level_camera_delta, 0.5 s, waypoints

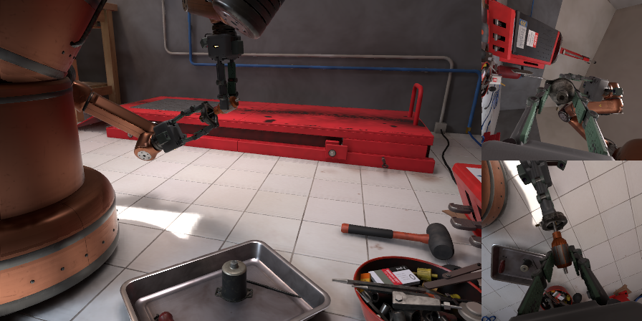R -34 142 990, 7 100 -1, 47 -2 88, 37. L -112 201 1029, 80 -47 -37, -43 -88 20, 54. Camera 535, 0 31 95, 100 -1 0

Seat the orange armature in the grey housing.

R494504509497495501491 L501499501500500500491
